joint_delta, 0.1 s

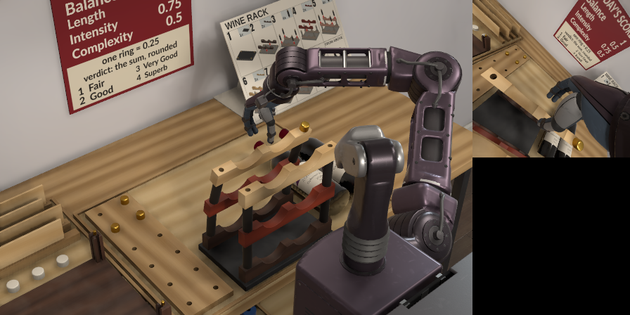R joints 136 49 -122 105 -83 69 -129, 502 -197 305, -15 0 -99, 99 0 -15, 41, tips 12 13 105, 20 66 105, 6 67 106, -9 34 56, -18 33 50. Torso joints 681. Base. Camera -443 645 1209, 62 -50 -61, -64 -77 -1

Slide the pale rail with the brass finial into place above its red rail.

R499503499506493496505499t500500500i500499500m500500500r500500500l500500500 B500500500
